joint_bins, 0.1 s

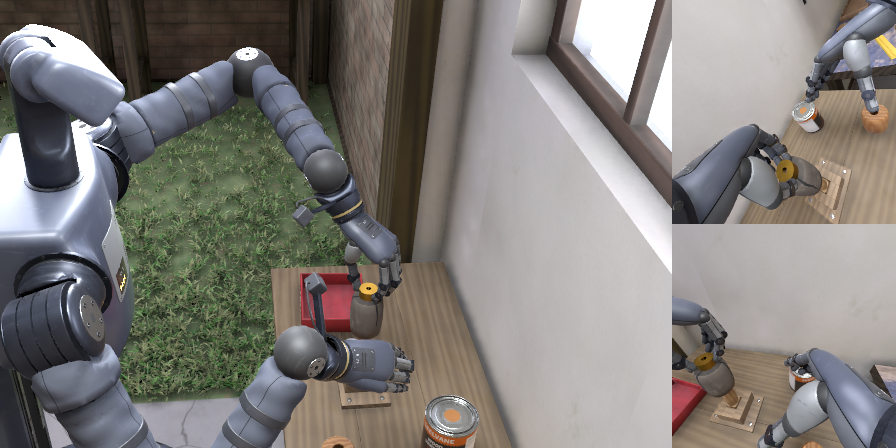R joints 20 19 -10 128 36 -89 51, 502 -114 207, 7 61 -79, 99 -11 0, 96, tips 15 -12 123, 21 106 124, 4 106 125, -13 107 122, -28 104 102. L joints 104 35 -104 109 74 -52 46, 528 35 230, -1 0 -100, -79 61 0, 24, tips 15 -26 124, 21 -65 125, 4 -65 126, -12 -60 122, -27 -62 109. Torso joints 528. Base. Camera 294 -1014 1117, 13 81 -57, 99 -13 4

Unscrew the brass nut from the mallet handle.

128 128 128 128 128 128 128 255 128 128 128 128 128 128 128 128 128 128 128 128 128 128 128 131 118 126 129 120 104 172 24 128 128 128 128 128 128 128 128 128 128 128 128 128 128 128 127 128 128 128
